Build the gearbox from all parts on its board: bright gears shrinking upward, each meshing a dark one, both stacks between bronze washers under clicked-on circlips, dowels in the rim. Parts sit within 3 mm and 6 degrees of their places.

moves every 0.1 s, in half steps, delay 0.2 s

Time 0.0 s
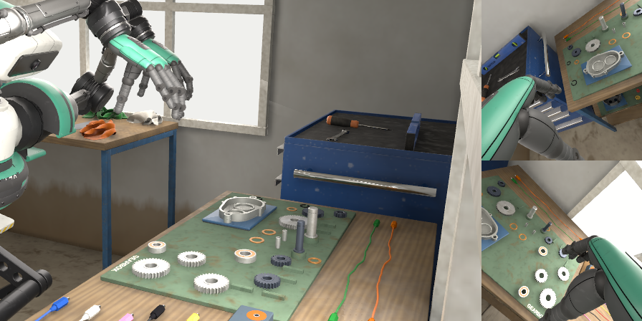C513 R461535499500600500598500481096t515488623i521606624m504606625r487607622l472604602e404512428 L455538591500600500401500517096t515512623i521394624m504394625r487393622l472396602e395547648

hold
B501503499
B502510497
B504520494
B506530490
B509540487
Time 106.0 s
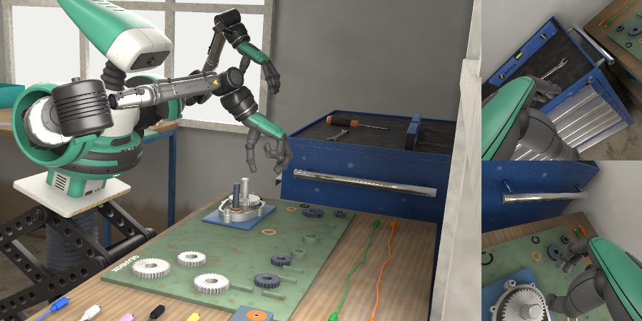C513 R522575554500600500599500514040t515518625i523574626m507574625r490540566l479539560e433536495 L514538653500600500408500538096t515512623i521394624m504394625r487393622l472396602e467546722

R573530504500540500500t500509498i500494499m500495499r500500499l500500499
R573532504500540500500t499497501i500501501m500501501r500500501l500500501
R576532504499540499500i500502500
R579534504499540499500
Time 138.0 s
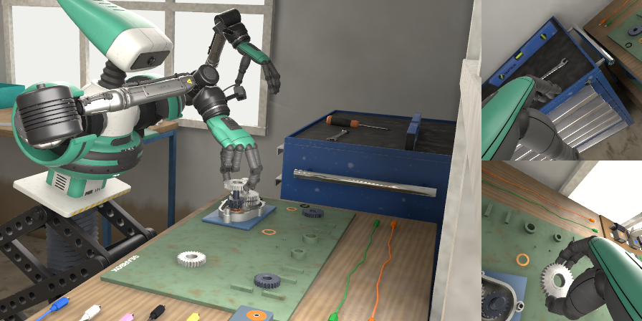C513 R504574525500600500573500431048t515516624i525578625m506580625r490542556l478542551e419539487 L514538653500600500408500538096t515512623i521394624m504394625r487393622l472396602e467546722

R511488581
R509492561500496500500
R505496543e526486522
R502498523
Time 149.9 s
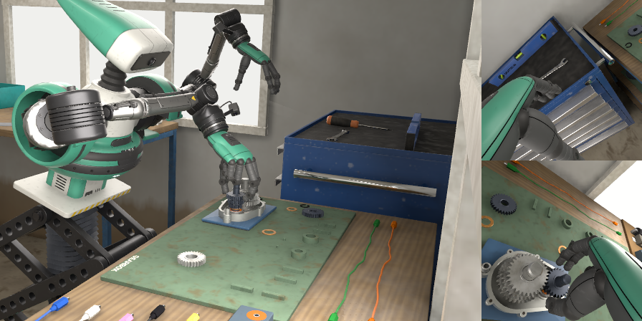C513 R504585542500600500578500438051t514514624i524580625m506580625r490540562l478540555e430539491 L514538653500600499408500538096t515512623i521394624m504394625r487393622l472396602e467546722

R481478446r500500502
R474490425500502500500r500500502l501500502
R469500410e423516469
R468508403500502500500r500501501e414516472
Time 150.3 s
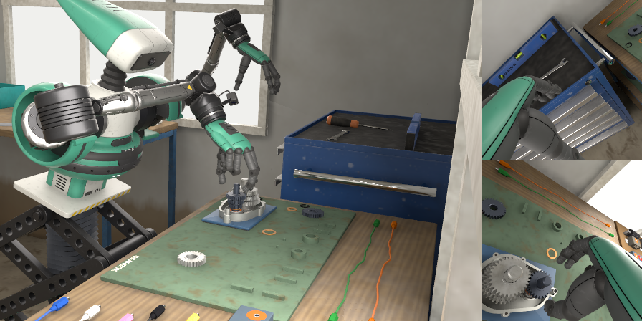C513 R502579536500600500578500438057t515511624i524582625m506583625r490540565l478539558e424539489 L514538653500600499408500538096t515512623i521394624m504394625r487393622l472396602e467546722

R468514403500504500500l500500501
R468520403
R468522403500502503500
R468524403501502501500
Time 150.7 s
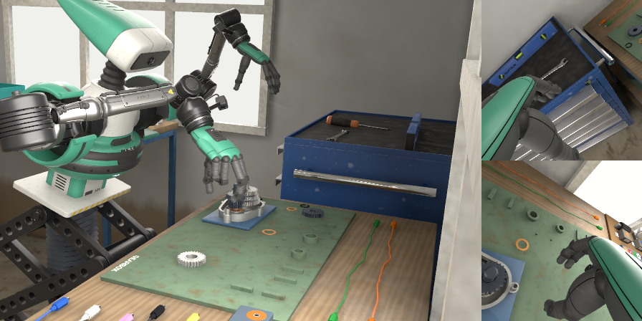C513 R495580517500600500577500436057t515510624i524582625m506583625r490540566l479539559e407543483 L514538653500600499408500538096t515512623i521394624m504394625r487393622l472396602e467546722

R469526405500504500500
R471528409
R473528420
R479524435
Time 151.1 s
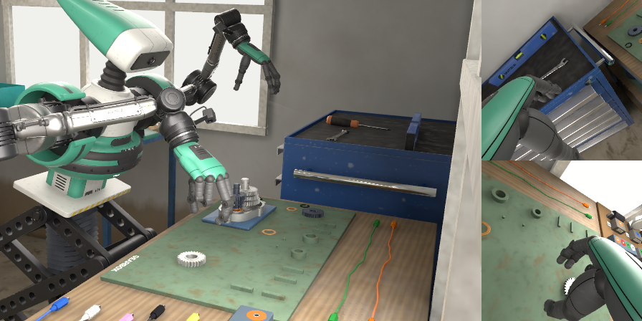C513 R489585497499600501576501435057t515510624i524582625m506583625r490540566l479539560e391549481 L514538653500600499408500538096t515512623i521394624m504394625r487393622l472396602e467546722

R484518452500502500500
R489512469
R495506486
hold
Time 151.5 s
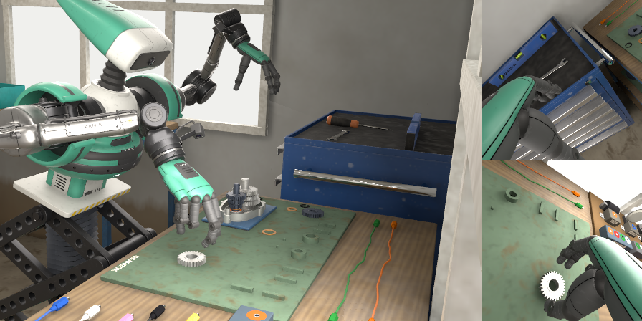C513 R484590483499600501576501435057t515510624i524582625m506583625r490540567l479539560e382552481 L514538653500600499408500538096t515512623i521394624m504394625r487393622l472396602e467546722

hold
R501514501
R499530501
R499534501
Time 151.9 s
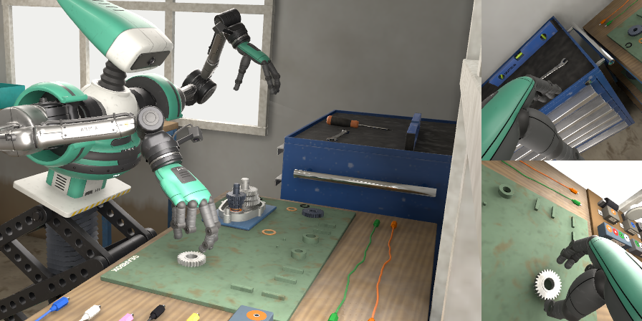C513 R484591481499600501575501434057t515510624i524582625m506583625r490540566l479539560e381553482 L514538653500600499408500538096t515512623i521394624m504394625r487393622l472396602e467546722

R500526500
R500520500
R500520500
R499516499
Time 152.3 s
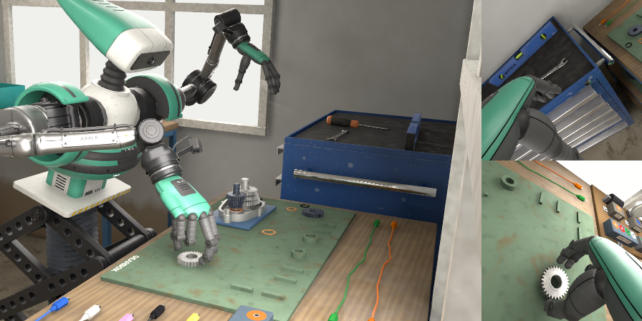C513 R484598482499600501575501434057t515510624i524582625m506583625r490540566l479539560e381554482 L514538653500600499408500538096t515512623i521394624m504394625r487393622l472396602e467546722

R500510500t500503500i500497500m500497500
Rt500508500i500492501m500492501
R499506501t500512500i500488501m500489501
Rt500512500i500490500m500488500
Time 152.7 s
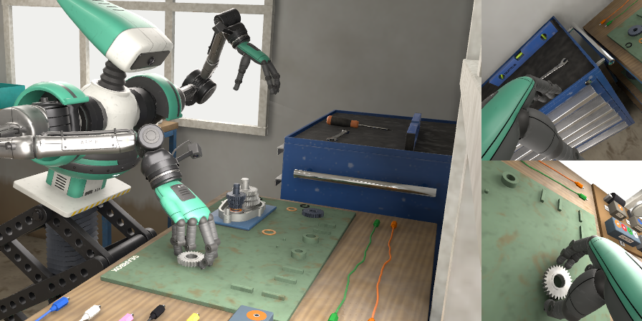C513 R484600482500600500575500434056t515511624i524581625m506582625r490540566l479539560e381554482 L513538653500600499408500538096t515512623i521394624m504394625r487393622l472396602e467546722

R497506500t500498500i500493500m500498500
Rt500503499i499497499m500497499r500500499
Rt501512498i499494499m500494499r500500497l500500498
Rt502520496i499491498m500492498l501500497
R497500500t501520496i499490498m500491497r500500497
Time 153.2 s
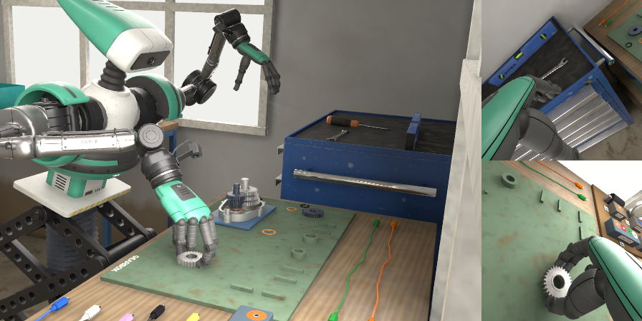C513 R484599481500600500575500434044t515516625i524575626m506575626r490540566l479539560e381554482 L514538653500600499408500538096t515512623i521394624m504394625r487393622l472396602e467546722

R497494503i499488498m500489497r500500497l501501497
R500482503t501519496r500500497
R501470507i498489498r500500497l500500498
R507460521500498500500r500500497l500500498
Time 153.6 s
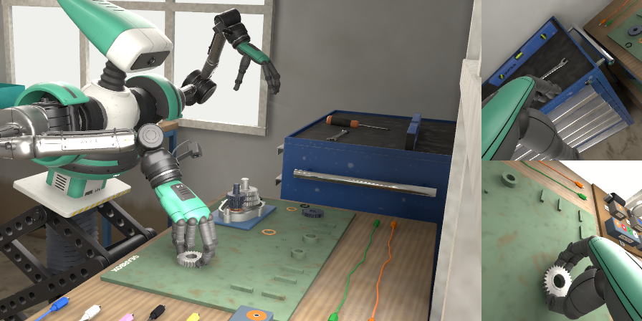C513 R483599482500600500575501434041t515518624i524574626m506575625r490540562l479540556e380554482 L514538653500600500408500538096t515512623i521394624m504394625r487393622l472396602e467546722

R513456543
R524452566499496501500r500501497l500501498e544476494
R531452581499494501500e557470495
R532454591500492500500e562468498
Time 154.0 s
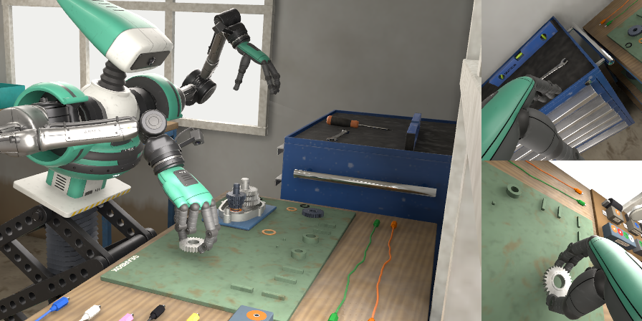C513 R485592486500600501576501435041t515518624i524574626m506575625r490540559l479540553e383553481 L513538653500600500408500538096t515512623i521394624m504394625r487393622l472396602e467546722

R532458594500492500500r500501499l500501499
R532460594500492500500
R534462595500490500500
R534466598500490500500r499501499
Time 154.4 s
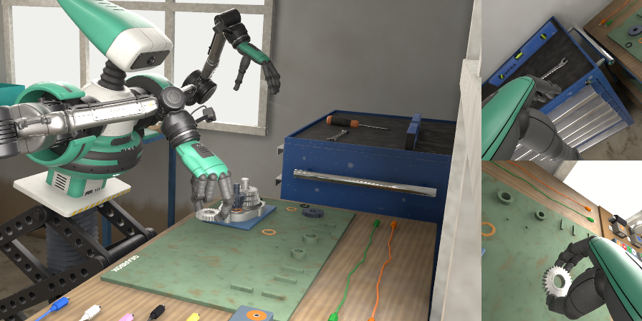C513 R491583503499600500579501438041t515518624i524574626m506575625r490541557l478541552e396547481 L514538653500600500408500538096t515512623i521394624m504394625r487393622l472396602e467546722

R534468598500490500500e580464523
R535470600501490499500e579462530
R535472597501492499500e577466534
R531478590501494499500e574474537
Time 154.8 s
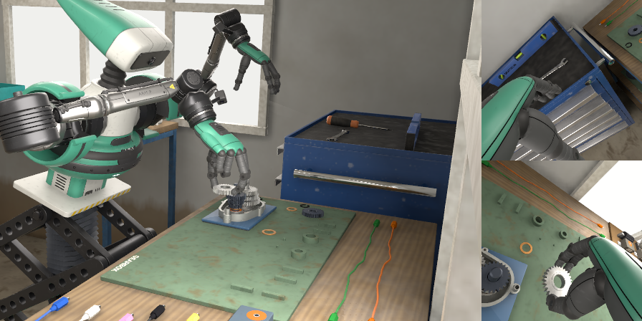C513 R499576523499600500583500444041t515518624i524574626m506575625r490542556l478542551e412541484 L514538653500600500408500538096t515512623i521394624m504394625r487393622l472396602e467546722

R527484580500494500500e563478536
R520490561
R515494541
R507496521
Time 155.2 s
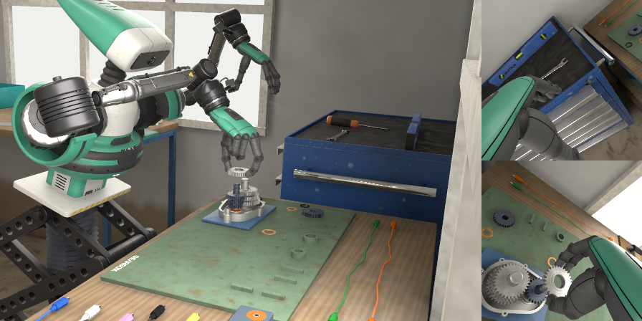C513 R505572542500600500585500448041t515518624i524574626m506575625r490542556l478542551e427535491 L514538653500600500408500538096t515512623i521394624m504394625r487393622l472396602e467546722

R501498507
hold
hold
hold
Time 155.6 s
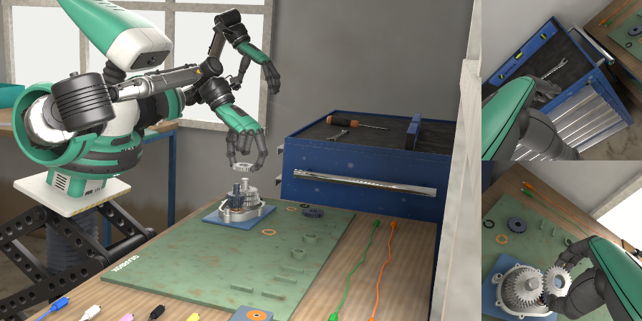C513 R507571548500600500586500449041t515518624i524574626m506575625r490542556l478542551e432533495 L514538653500600500408500538096t515512623i521394624m504394625r487393622l472396602e467546722

R504506516
R506512533
R508524534
R505530523
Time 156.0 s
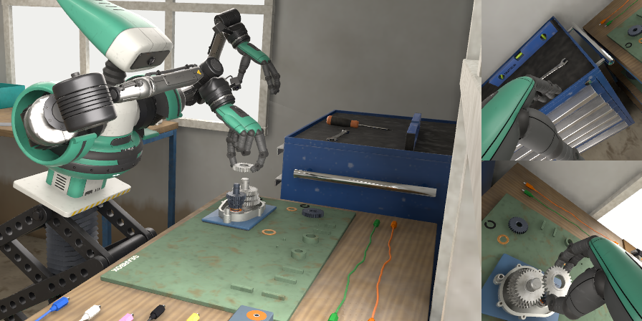C513 R508572549500600500586500449041t515518624i524574626m506575625r490542556l478542551e432534495 L514538653500600500408500538096t515512623i521394624m504394625r487393622l472396602e467546722

R501530510
R500522503
R499518501
R499516501
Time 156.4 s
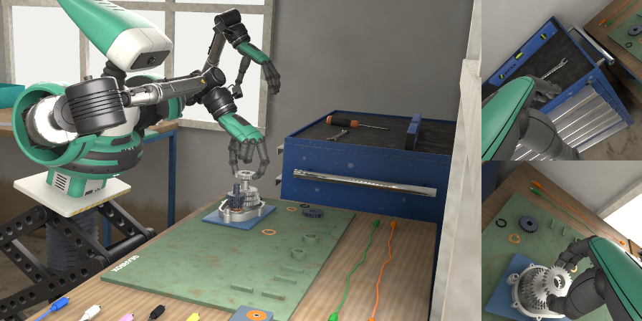C513 R509578554500600500586500449041t515518624i524574626m506575625r490542556l478542551e437535497 L514538653500600500408500538096t515512623i521394624m504394625r487393622l472396602e467546722

R500522500e499500499
R500524500t501515497i499492498m500493498e500506497
R499518499t500505500i500497500m500498500e500506497 Le503504500
R499510499t500499500i500501500m500501500
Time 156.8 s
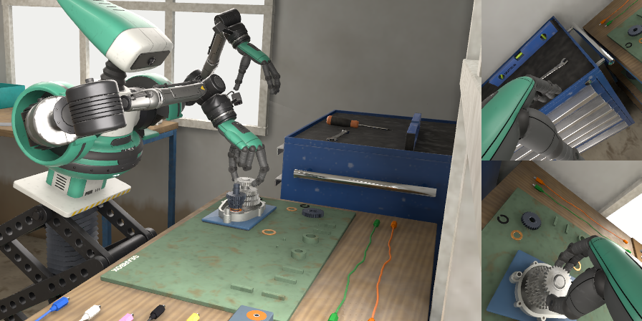C513 R509582554500600500586500449041t515518624i524574626m506575625r490542556l478542551e437536497 L514538653500600499408500538096t515512623i521394624m504394625r487393622l472396602e467546722

R500502500t500499500i500501500m500501500
Rt500499500i500502500m500502500
Rt500498500i500503500m500502500
Rt500495500i500507500m500505500r500499501l500499501
